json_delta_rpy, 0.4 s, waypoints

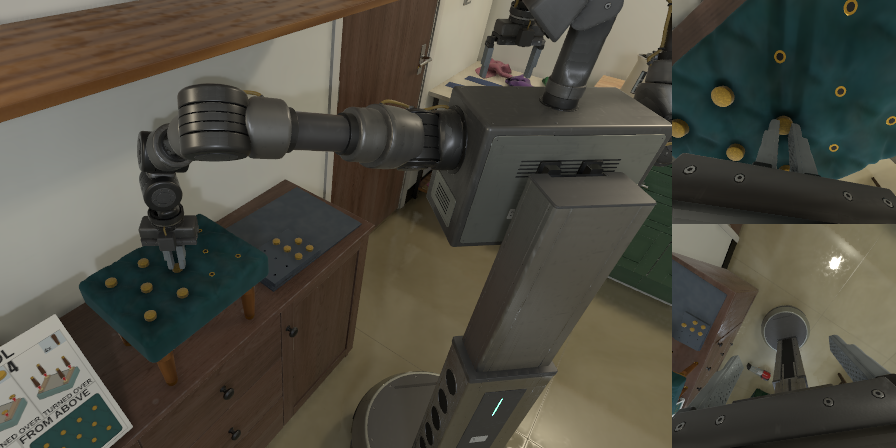R 380 -75 581, 0 0 -100, 0 -100 0, 110. L 96 742 245, 0 2 -100, -1 -100 -2, 13. Base. Camera -652 525 970, 76 -14 -64, -14 -99 6

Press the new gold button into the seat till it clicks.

{"right": {"position": {"x": 0.9, "y": 5.0, "z": 0.5}, "rotation": {"roll": -0.2, "pitch": 0.0, "yaw": 0.0}}, "left": {"position": {"x": 1.0, "y": 0.1, "z": 1.7}, "rotation": {"roll": -1.1, "pitch": 0.3, "yaw": -0.1}}}
